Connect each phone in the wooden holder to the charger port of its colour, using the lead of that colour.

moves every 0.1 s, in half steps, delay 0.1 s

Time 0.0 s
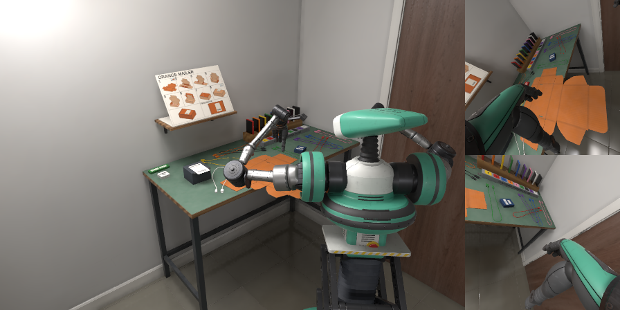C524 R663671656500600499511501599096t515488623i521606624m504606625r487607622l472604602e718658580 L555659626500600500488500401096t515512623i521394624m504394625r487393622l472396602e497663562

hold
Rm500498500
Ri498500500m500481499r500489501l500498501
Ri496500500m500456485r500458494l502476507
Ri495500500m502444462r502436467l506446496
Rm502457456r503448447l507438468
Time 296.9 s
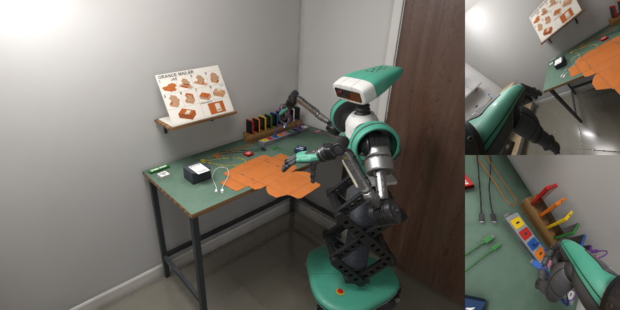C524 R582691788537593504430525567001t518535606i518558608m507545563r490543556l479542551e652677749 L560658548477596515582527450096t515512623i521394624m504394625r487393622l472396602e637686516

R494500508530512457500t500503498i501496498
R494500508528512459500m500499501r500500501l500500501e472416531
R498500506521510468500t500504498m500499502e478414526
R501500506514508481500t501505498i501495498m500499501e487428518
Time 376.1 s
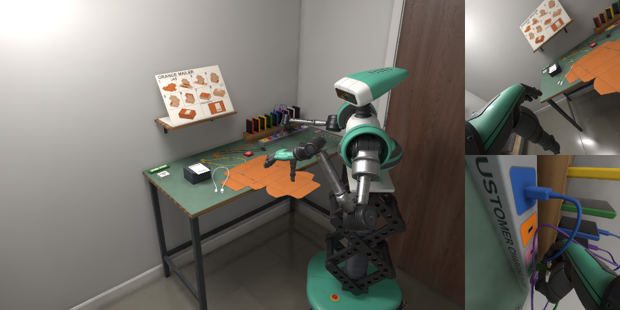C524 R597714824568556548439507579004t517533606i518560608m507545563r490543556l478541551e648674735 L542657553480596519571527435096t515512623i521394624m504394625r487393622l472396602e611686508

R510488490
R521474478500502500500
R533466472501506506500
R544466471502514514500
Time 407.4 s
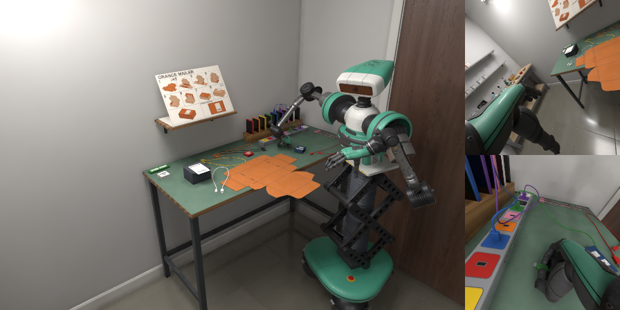C524 R575728776485591537593500538002t518535605i519559607m506545563r490543556l478542551e616633776 L603657549473596506594527480096t515512623i521394624m504394625r487393622l472396602e684686545

Rt500498500i500502500
Rt500497501i500502500
Rt500497500i500503500
Rt500494502i500506500m500499502r500499502l500499501
Rt499493502i499505500m500499505r500499504l501498503
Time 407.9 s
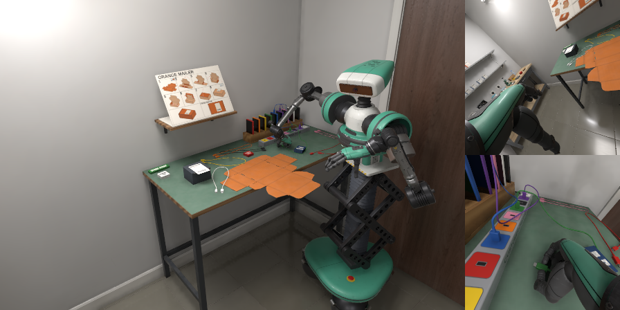C524 R575728776485592537593500538006t518532605i519562607m506545563r490543556l478542551e616633776 L603657549473596506594527480096t515512623i521394624m504394625r487393622l472396602e684686545

Rt499493502i499503501m500500506l501497504
Rt498494501i499501501m500500506r500499506l501499505
Rt498495500m500500506
Rm500499505r500499505l501499503
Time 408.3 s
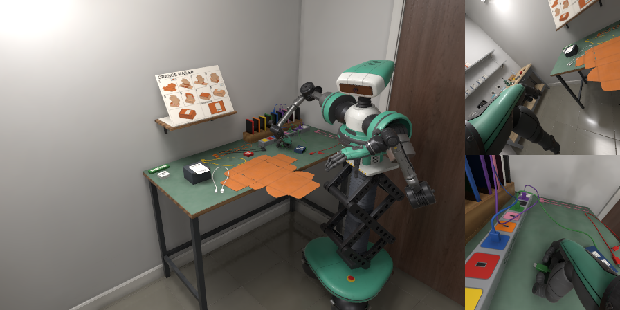C524 R576728776485591537593500538014t518526606i518567608m506544570r490541562l479539556e616633776 L603657549473596506594527480096t515512623i521394624m504394625r487393622l472396602e684686545

Rr500500502l500500502
R499502502i500499500r500500502l500500502
R499500502t500503500i500497499m500500499l500501501
R500492500t500506499i500494498m500500497r500500497l501501498
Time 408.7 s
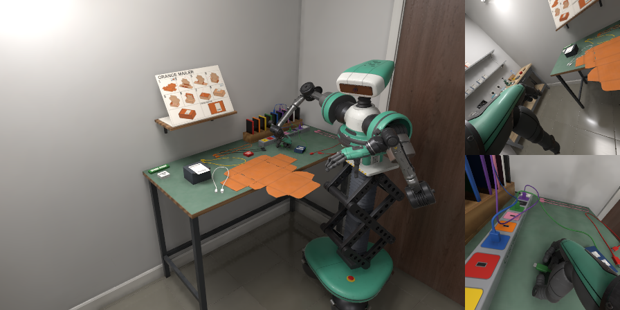C524 R575728776485592537593500538015t517525606i518566607m506543574r490540565l478539559e616633776 L603657549473596506594527480096t515512623i521394624m504394625r487393622l472396602e684686545

R501484496t501507498i501494497r500500497
R506480485t500500501i499503501m500500502r500500501l500500501
R513482472i499505502m500500502r500500502l500500502
R516488462m500500502
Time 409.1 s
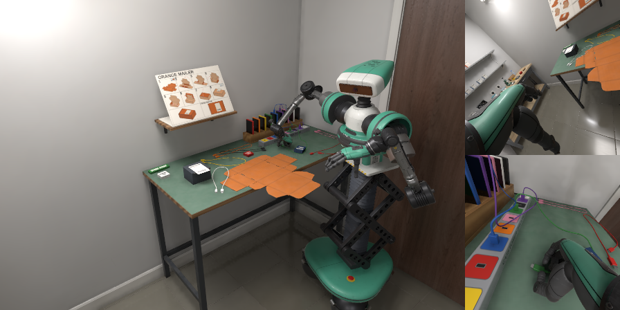C524 R577724773485592537593500538011t517529606i518565607m507543573r490540565l479540559e616630776 L603657549473596506594527480096t515512623i521394624m504394625r487393622l472396602e684686545

R516494459m500500501r500500501l500499501
R514498468t500499500
R508500479
R504500491500498500500
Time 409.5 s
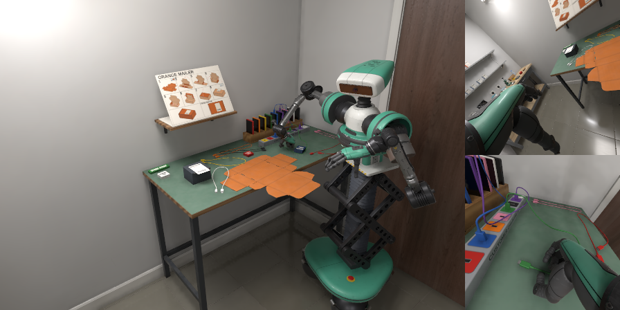C524 R579724766485591538593500538013t517527607i517567608m507543574r490540566l478539560e616631776 L603657549473596506594527480096t515512623i521394624m504394625r487393622l472396602e684686545

hold
R500500500500500500500
hold
R498498506
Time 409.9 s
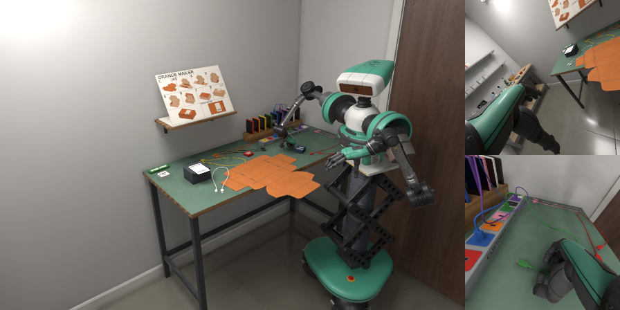C524 R580724766485591538592500538013t517527607i517567608m507543574r490540566l478539560e616631776 L603657549473596506594527480096t515512623i521394624m504394625r487393622l472396602e684686545

R491494526
R483490542500498500500
R480496547
R483506542500498500500
